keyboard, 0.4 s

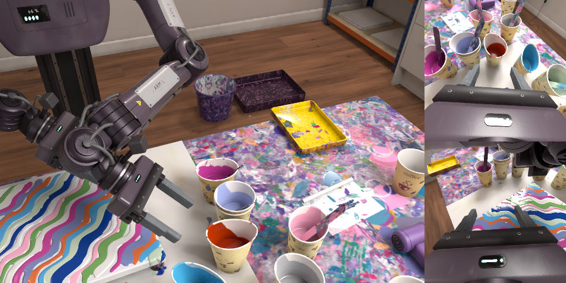R -224 560 605, 84 53 -14, -16 0 -99, 86. L -57 564 460, 77 60 -20, -25 0 -97, 70. Camera 669, 0 64 77, 100 0 0

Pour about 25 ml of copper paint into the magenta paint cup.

L> d31 f32 s8
